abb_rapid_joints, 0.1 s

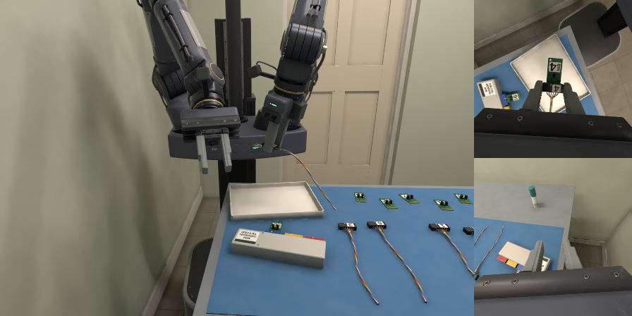R joints -26 41 -8 109 43 -27 136, 598 -54 168, 82 11 -57, 13 -99 -1, 31. L joints -28 36 -17 97 6 59 65, 437 73 152, -16 -22 -96, -81 59 0, 34. Torso joints 514. Camera 1121 -28 374, -94 2 -35, 3 100 -3
T_ROB_R: MoveAbsJ [-26.1,40.5,-8.2,109.5,42.9,-27.0,136.5], vmax, fine, tool0;
T_ROB_R: g_MoveTo 30.9;
T_ROB_L: MoveAbsJ [-27.8,35.7,-17.4,97.0,5.8,59.2,64.6], vmax, fine, tool0;
T_ROB_L: g_MoveTo 34.4;
Set_torso [514.4];

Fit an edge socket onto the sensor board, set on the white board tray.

T_ROB_L: MoveAbsJ [-27.4,38.2,-16.9,99.0,6.6,54.8,64.3], vmax, fine, tool0;
T_ROB_L: g_MoveTo 0.1;
